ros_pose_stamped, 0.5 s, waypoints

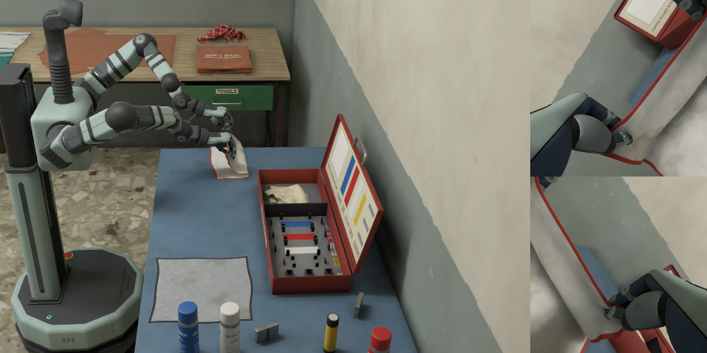R 619 -104 80, 48 2 -88, 86 19 48, 0, tips 12 36 104, 19 41 105, 4 38 106, -10 38 102. L 612 82 82, 49 1 -87, -86 15 -48, 0, tips 10 -35 104, 18 -41 105, 2 -39 106, -11 -38 102. Base. Camera 556 -1992 1132, 8 85 -52, 100 -8 3
right_pose: {position: {x: 0.6186, y: -0.1036, z: 0.0798}, orientation: {x: 0.613, y: 0.750, z: 0.165, w: 0.185}}
right_gripper: {position: 0.0000}
right_thumb: {thumb_x: 0.0123, thumb_y: 0.0365, thumb_z: 0.1038}
right_index: {index_x: 0.0186, index_y: 0.0412, index_z: 0.1052}
right_middle: {middle_x: 0.0040, middle_y: 0.0385, middle_z: 0.1058}
right_ring: {ring_x: -0.0103, ring_y: 0.0382, ring_z: 0.1020}
left_pose: {position: {x: 0.6117, y: 0.0818, z: 0.0819}, orientation: {x: -0.633, y: 0.731, z: -0.161, w: 0.196}}
left_gripper: {position: 0.0000}
left_thumb: {thumb_x: 0.0104, thumb_y: -0.0350, thumb_z: 0.1044}
left_index: {index_x: 0.0181, index_y: -0.0413, index_z: 0.1052}
left_middle: {middle_x: 0.0020, middle_y: -0.0388, middle_z: 0.1055}
left_ring: {ring_x: -0.0105, ring_y: -0.0383, ring_z: 0.1022}
base: {forward: 0.0000, left: 0.0000, turn_left: 0.000}

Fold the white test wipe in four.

right_pose: {position: {x: 0.6111, y: -0.1040, z: 0.0699}, orientation: {x: 0.608, y: 0.749, z: 0.176, w: 0.193}}
right_thumb: {thumb_x: 0.0160, thumb_y: 0.0591, thumb_z: 0.0924}
right_index: {index_x: 0.0158, index_y: 0.0254, index_z: 0.0975}
right_middle: {middle_x: 0.0042, middle_y: 0.0315, middle_z: 0.1011}
right_ring: {ring_x: -0.0106, ring_y: 0.0390, ring_z: 0.1020}
left_pose: {position: {x: 0.6034, y: 0.0826, z: 0.0720}, orientation: {x: -0.634, y: 0.726, z: -0.168, w: 0.206}}
left_thumb: {thumb_x: 0.0157, thumb_y: -0.0601, thumb_z: 0.0928}
left_index: {index_x: 0.0163, index_y: -0.0265, index_z: 0.0985}
left_middle: {middle_x: 0.0044, middle_y: -0.0314, middle_z: 0.1015}
left_ring: {ring_x: -0.0105, ring_y: -0.0387, ring_z: 0.1021}
